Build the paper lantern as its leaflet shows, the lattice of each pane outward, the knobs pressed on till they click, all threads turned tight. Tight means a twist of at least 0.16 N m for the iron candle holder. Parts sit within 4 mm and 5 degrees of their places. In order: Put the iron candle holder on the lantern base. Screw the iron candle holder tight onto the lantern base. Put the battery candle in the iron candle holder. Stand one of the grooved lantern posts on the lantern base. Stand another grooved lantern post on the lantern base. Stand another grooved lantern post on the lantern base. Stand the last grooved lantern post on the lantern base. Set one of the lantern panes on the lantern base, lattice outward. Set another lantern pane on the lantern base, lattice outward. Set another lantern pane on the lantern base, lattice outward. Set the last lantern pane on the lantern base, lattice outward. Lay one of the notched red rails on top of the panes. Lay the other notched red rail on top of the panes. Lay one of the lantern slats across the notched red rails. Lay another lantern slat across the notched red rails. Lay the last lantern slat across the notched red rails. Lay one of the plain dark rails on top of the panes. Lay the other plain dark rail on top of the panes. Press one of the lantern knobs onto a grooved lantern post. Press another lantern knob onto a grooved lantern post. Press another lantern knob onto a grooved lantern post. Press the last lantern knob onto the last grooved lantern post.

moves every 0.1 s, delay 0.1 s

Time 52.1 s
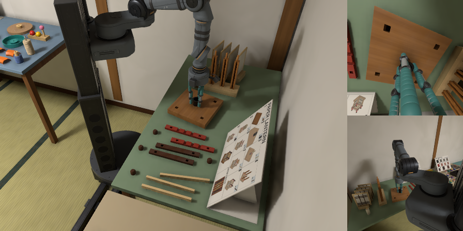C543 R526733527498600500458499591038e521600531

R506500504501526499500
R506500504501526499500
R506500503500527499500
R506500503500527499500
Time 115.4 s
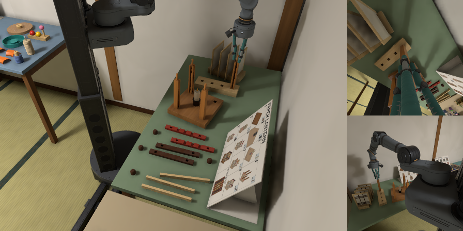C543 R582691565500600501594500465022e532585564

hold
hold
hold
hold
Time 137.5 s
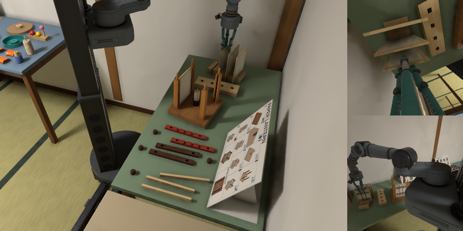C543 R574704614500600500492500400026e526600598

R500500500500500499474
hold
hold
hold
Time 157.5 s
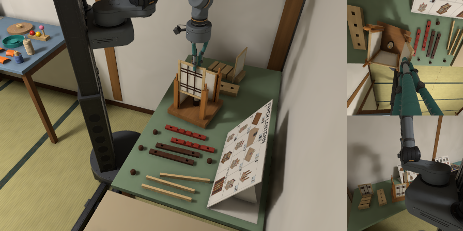C543 R522671509500600501547501412011e496551532

R501535500
R501535500500500500500
R501533499
R500529499
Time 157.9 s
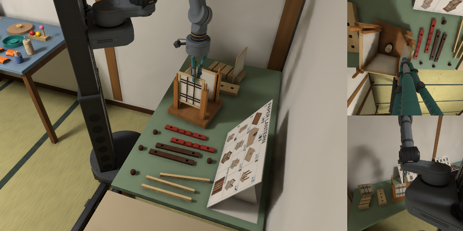C543 R523686509499600501547501412011e504560525

R500524500
R500517500
R501511499
R501506499
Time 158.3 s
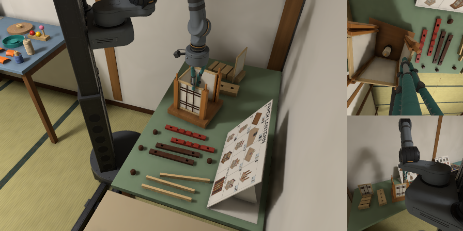C543 R522696509500600501547501412011e507566522

hold
hold
R501502499
R501501499500500500515
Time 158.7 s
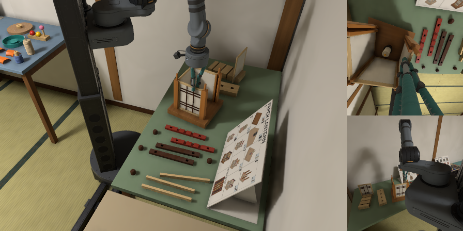C543 R522696509500600501547501412011e507566522

R501500499
hold
hold
hold
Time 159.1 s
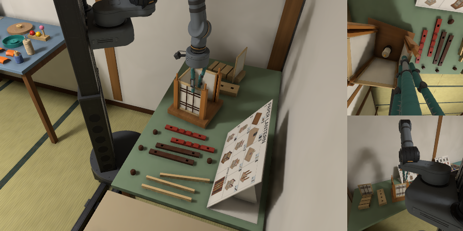C543 R523696509500600501547501412026e507566522

hold
hold
R500489500
R500477502500499500500
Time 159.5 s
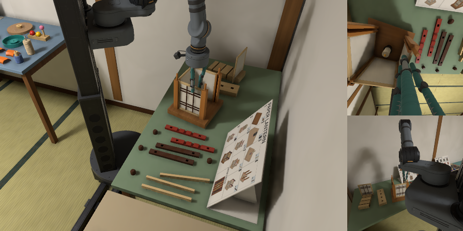C543 R523695509500600501547501412026e506565523

R504471508500496500500
R510472518500491500504
R521477534499484500500
R529484548499478500507
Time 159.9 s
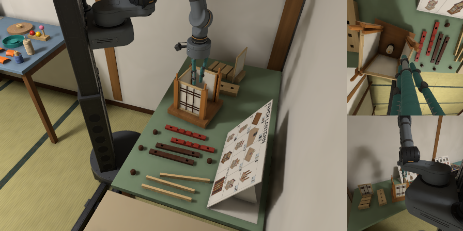C543 R526683514500600500555500417027e504557533

R533491556499474499500
R534494556500474499500
R533496553500475499500
R532498548500477499505
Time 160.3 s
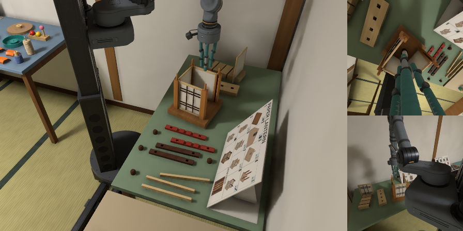C543 R540679537501600499582499443033e509556551

R532500546500479499500
R533502544500480499504
R536504546499479499500
R540505548499477499500
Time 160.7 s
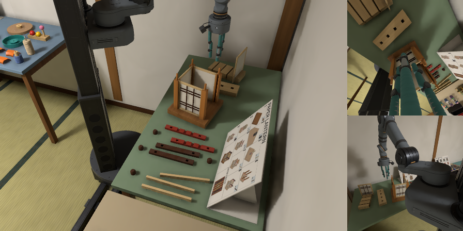C543 R554680557502600498596498471040e516561564

R542505550499475499500
R543505549499475499500
R543505548499475499500
R542506546500475498503
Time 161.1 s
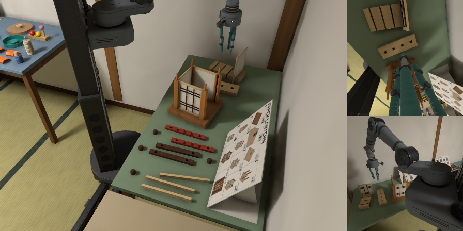C543 R572682578502600497600498508040e525574576

R536510540500478498500
R530513532500482499500
R526515527500485499500
R519520516500490498500
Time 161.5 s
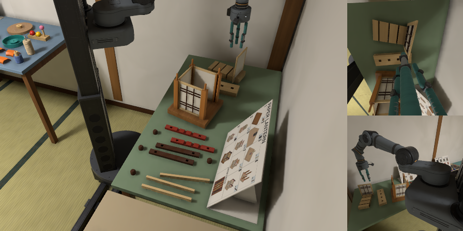C543 R586686595503600496593499538043e531593584

R510524507
R505516501501499499500
R503506499
hold
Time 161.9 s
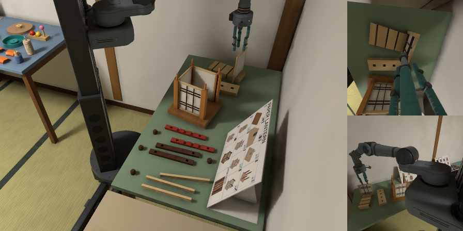C543 R589694598504600497590498544043e532603585

hold
hold
hold
R500509499
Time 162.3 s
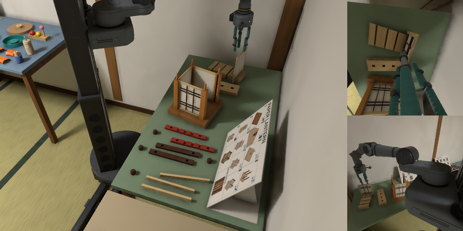C543 R590694597505600497590497544043e532602584

R499519497
R500524497
R501522499
R501513500500500499500
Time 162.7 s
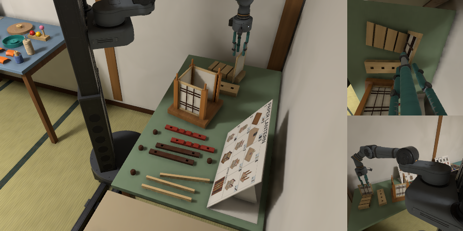C543 R589703597504600497590498544043e533609584

R501504500
hold
R500500500500500500460
R500500500500500500460
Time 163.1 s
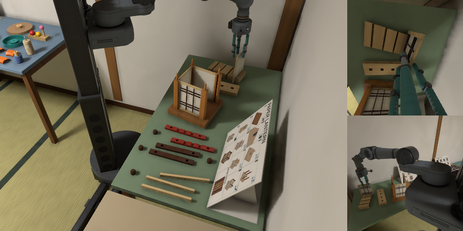C543 R590704597505600497590497544043e533609584

R500500500500500500460
R500500500500500500462
hold
hold
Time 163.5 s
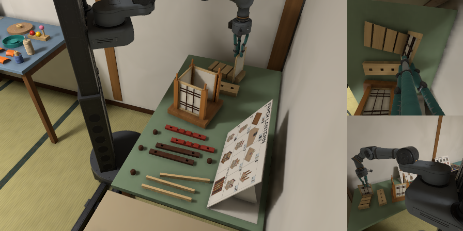C543 R590704596505600497590497544013e533609584

hold
hold
hold
hold
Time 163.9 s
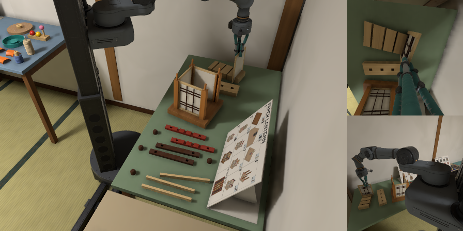C543 R590704596505600497590497544011e533609584

hold
hold
R499489501
R498478501
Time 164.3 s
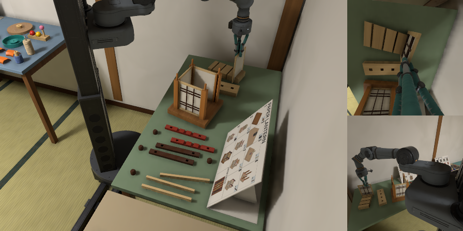C543 R589703597505600497590497544011e533607584

R498469500500501500500
R495467497500505500500
R488467488501519500500
R480468479502534500500
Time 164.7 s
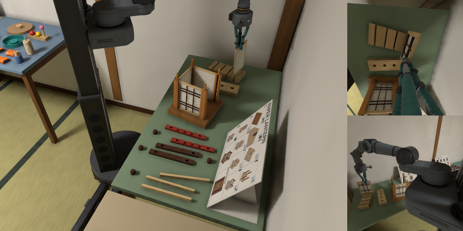C543 R587689595506600497595495532011e530591583

R474471472502543501500
R473475471502547501500
R477481472502548501500
R481485474502548502500e487481491
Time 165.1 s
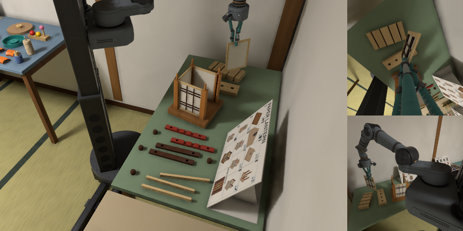C543 R577678583505600498594495466011e524573577

R487489477502546502500
R493493482501544501500
R497497486501536500500
R500498490501525500500
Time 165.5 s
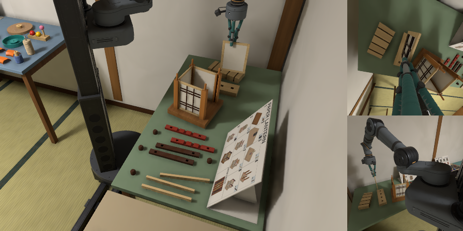C543 R573674575503600499556497417011e521569574

R500499495500513500500
hold
hold
R500500500500500500500
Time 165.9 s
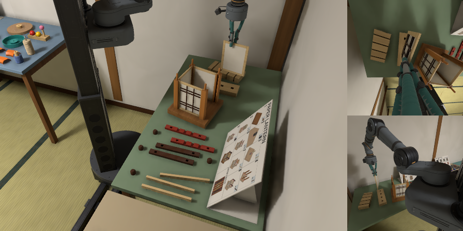C543 R573674574502600498546497411011e521569573

hold
hold
hold
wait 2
R499499500 B497497500
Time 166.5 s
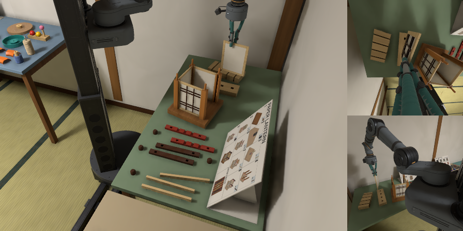C543 R573674574502600498546498411011e521569573

B491487500
R499499499 B483473500
B475462500
B471457500
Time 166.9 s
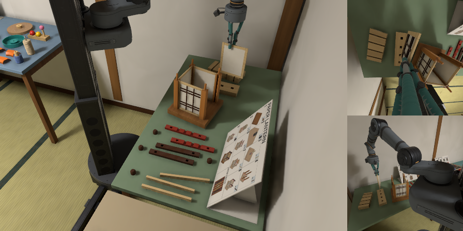C543 R569674563502600498546497411011e517569563

B472457500
B476464500
B483475500
B493489500
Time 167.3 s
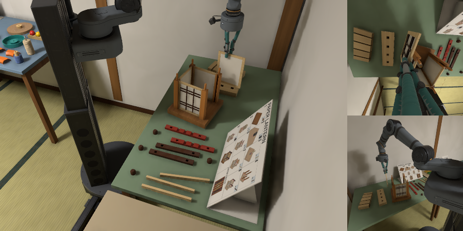C543 R562674544503600499546498411011e510569544

hold
hold
hold
hold
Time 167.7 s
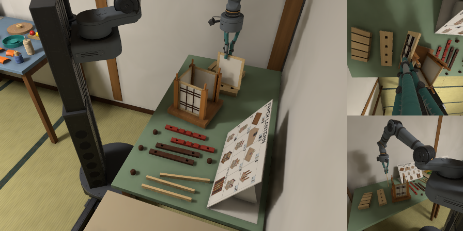C543 R563674545502600498546497411011e510569544

hold
hold
hold
R501487497500509500500
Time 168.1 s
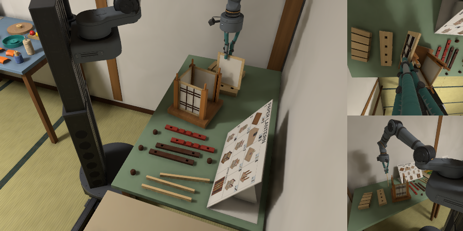C543 R563674544502600498546498411011e510569544

R503472492501521500500
R504457487501532500500
R505447484501540501500
R503441482501546501500
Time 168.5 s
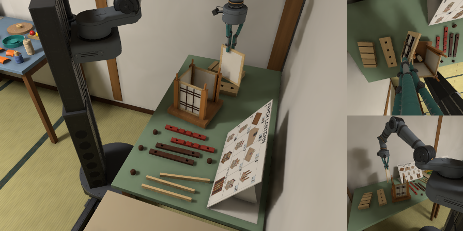C543 R564657539502600499504499400011e507564541

R498442480501547501500
R486448475501547501500
R473458471501547501500
R461478469501546501500
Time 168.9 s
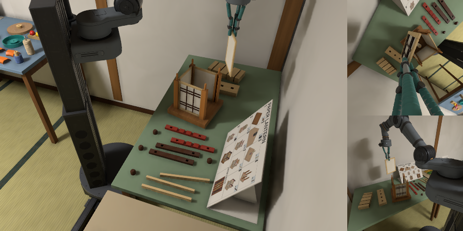C543 R559635529501600500438501421011e500556535

R457499472500541502500
R471516482500526502500
R488524493499511501500
R498519499499503501500
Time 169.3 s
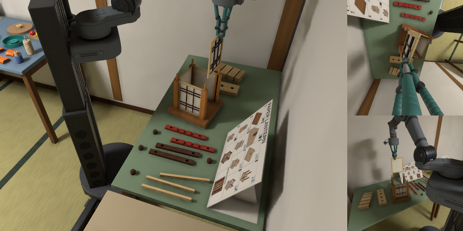C543 R547639521500600500412500452011e491551534

hold
hold
hold
hold
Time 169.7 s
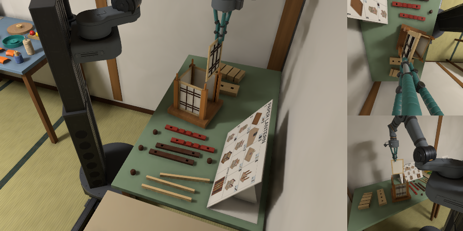C543 R547640521500600500412500453011e491551534

R502503501
R502505501
R501505501
R500505501
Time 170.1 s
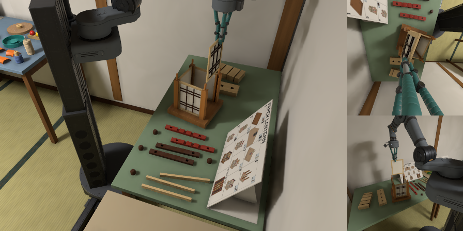C543 R548642521500600500412500453011e492552534

R500506500
R500506500
R500506500
R500506500
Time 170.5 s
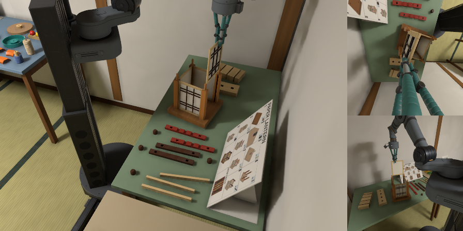C543 R548645521500600500412500453011e493553535

R500506500
R500505500
R500505500
R500506500500499500500
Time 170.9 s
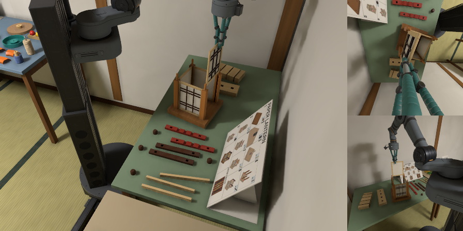C543 R548647522500600500412500453011e493553535

R500506500
R500506500
R500506500
R500505500
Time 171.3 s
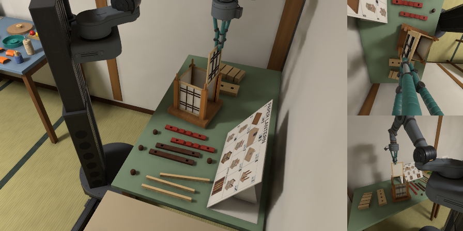C543 R548650521500600500412500452011e494554534

R500505500
R500506500
R500506500
R500505500
